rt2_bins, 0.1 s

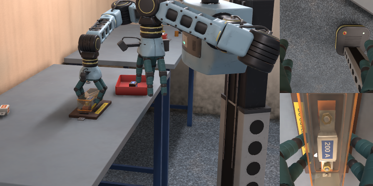R 456 -187 898, 0 0 -100, 89 -45 0, 49, tips 19 -31 130, 19 34 131, -19 34 131, -19 -31 131. L 362 359 1106, 0 0 -100, 0 -100 0, 112, tips 19 66 131, 19 -66 131, -19 -66 131, -19 66 131. Base. Camera 686 1547 1466, -23 -93 -30, -97 24 0

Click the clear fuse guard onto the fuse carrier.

0 128 128 126 128 128 128 178 128 128 128 128 128 128 128 128 128 128 128 128 128 128 128 128 128 128 0 128 128 128 128 128 128 128 128 128 128 128 128 128 128 128
